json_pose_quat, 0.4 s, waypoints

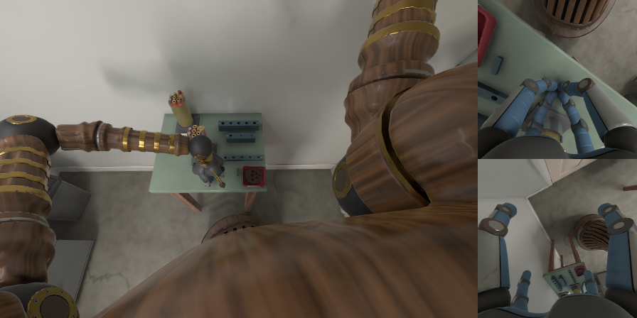R 108 -751 427, 0 0 -100, 0 100 0, 195, tips 0 -110 179, 109 0 179, 0 109 179, -109 0 179. L 409 -16 19, 0 0 -100, -86 51 0, 8, tips 0 14 178, 14 1 179, 1 -14 178, -13 0 178. Base. Camera 93 -26 825, 40 -16 -90, -37 -93 0
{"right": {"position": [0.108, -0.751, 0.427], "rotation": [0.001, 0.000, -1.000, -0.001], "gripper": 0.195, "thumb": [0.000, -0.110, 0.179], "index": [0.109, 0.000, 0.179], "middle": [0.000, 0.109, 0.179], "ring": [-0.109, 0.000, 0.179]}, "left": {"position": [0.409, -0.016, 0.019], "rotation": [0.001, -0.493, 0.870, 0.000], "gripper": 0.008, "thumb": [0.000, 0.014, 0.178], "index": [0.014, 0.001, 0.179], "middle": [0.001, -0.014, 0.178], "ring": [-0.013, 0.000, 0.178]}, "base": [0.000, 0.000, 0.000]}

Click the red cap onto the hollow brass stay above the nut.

{"right": {"rotation": [0.000, 0.000, -1.000, -0.001]}, "left": {"gripper": 0.000, "thumb": [0.000, 0.005, 0.173], "index": [-0.001, 0.000, 0.170], "middle": [-0.001, 0.000, 0.170], "ring": [0.001, 0.001, 0.170]}}
